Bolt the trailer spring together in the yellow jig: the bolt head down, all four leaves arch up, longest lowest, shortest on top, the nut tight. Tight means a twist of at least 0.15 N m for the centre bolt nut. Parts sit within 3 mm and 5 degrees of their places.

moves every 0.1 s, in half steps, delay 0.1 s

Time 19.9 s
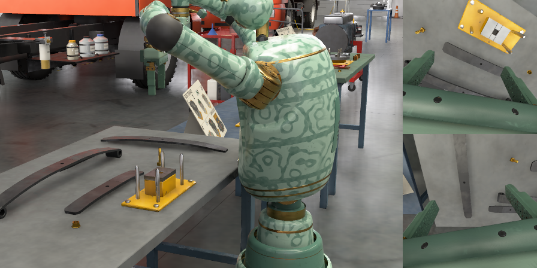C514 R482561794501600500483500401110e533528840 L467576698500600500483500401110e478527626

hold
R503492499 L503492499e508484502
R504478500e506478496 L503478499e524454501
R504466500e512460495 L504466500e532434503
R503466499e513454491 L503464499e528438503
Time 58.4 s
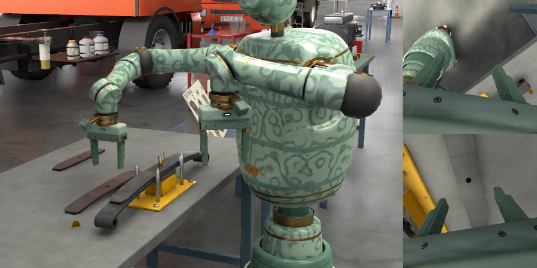C514 R431633684500600500408500538075e451562752 L513596579500600501401500485079e579552550

hold
hold
hold
R503518495500500500497
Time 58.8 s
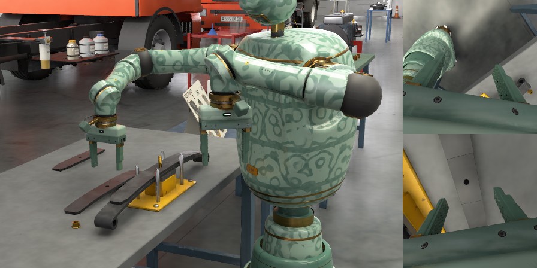C514 R430633684499600500408499538075e451562752 L513596579500600501401501485079e579552550

R503538490500500500494
R502556487
R501560489
R501552494497500501500
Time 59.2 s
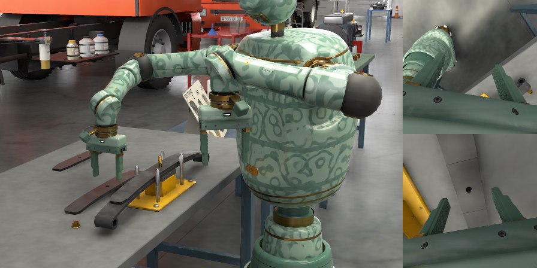C514 R431643682500600501408500538069e451568748 L513596579500600501401501485079e579552550

R501534498
R502516501
R502504501500500500500
hold
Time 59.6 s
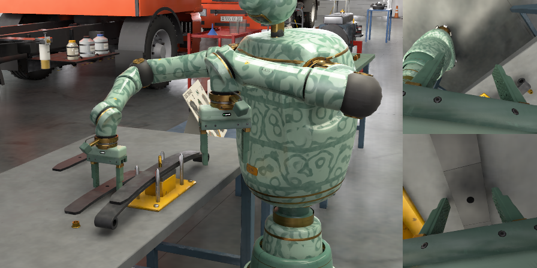C514 R431648682500600499408500538069e451570748 L513596579500600501401500485079e579552550

R500498500500500500460
R500498500500500500460
R500498500500500500460
R502498501500500500490
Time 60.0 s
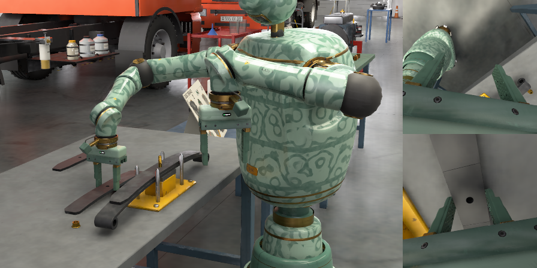C514 R431648682500600500408500538050e451570748 L513596579500600501401501485079e579552550

R502498501500500500490
R502498501500500500490
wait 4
R502482501
R502462501
R505432498
R518406496
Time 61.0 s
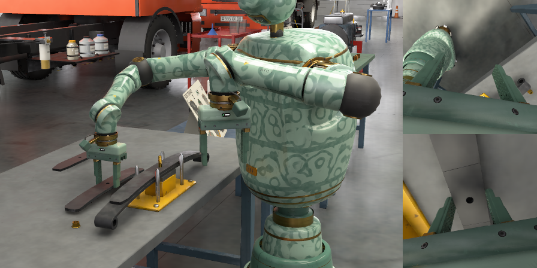C514 R431643682500600500408500538050e451567749 L513596579500600501401501485079e579552550

R540404496
R557410498
R572426499
R578432497500500500500
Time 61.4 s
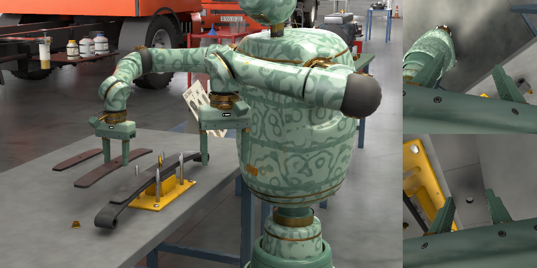C514 R442626682499600500408500538050e451559753 L513596579500600501401501485079e579552550

R576440496
R565448495
R548460498
R532470498
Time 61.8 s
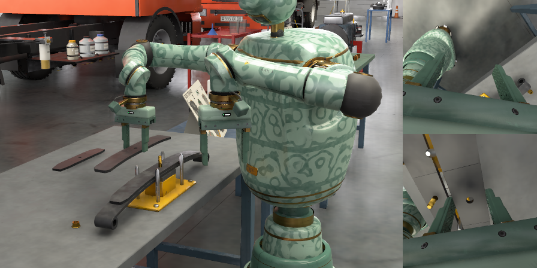C514 R455617681500600500408500539050e451555753 L513596579500600501401501485079e579552550

R516480499
hold
hold
hold
R502492501500502500500
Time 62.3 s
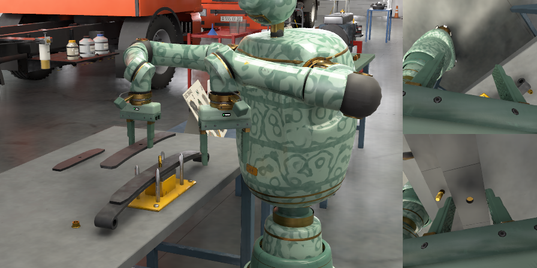C514 R457615681500600500408500538050e451554753 L513596579500600501401501485079e579552550

R505492498
R520492492
R535494484
R551496479
